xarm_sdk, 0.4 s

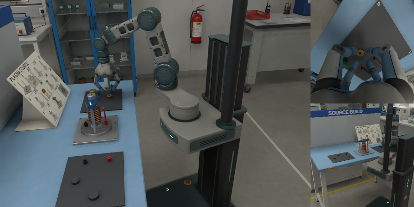R 337 -380 946, 0 0 -100, 96 -28 0, 39, tips 0 -29 157, 29 0 157, 0 29 157, -29 0 158. Base. Camera 601 934 1552, -34 -81 -47, -92 40 -3
arm.set_servo_cartesian([336.7, -379.7, 945.7, -179.8, -0.2, 73.8])
arm.set_gripper_position(208)
arm.move_thumb(0.0, -29.2, 157.2)
arm.move_index(29.4, 0.0, 157.3)
arm.move_middle(0.0, 29.2, 157.3)
arm.move_ring(-29.2, 0.0, 157.7)
base.move(0.0, 0.0, 0.0)

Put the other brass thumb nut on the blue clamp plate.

arm.set_servo_cartesian([332.2, -389.2, 930.6, -179.9, -0.2, 85.3])
arm.set_gripper_position(210)
arm.move_index(29.1, 0.0, 157.3)
arm.move_middle(0.0, 28.8, 157.3)
arm.move_ring(-28.4, 0.0, 157.6)
